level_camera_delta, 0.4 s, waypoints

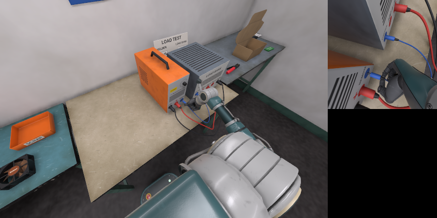R 148 626 468, -75 66 6, 61 66 44, 0, tips 18 39 105, 19 53 107, 6 43 69, -10 40 61, -21 40 55. Base. Head -32 55. Camera 677, 0 82 58, 100 0 0

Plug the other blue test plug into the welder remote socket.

R501497500500500500501t502512493i503486492m500500495r500501496l500501497 B500500500
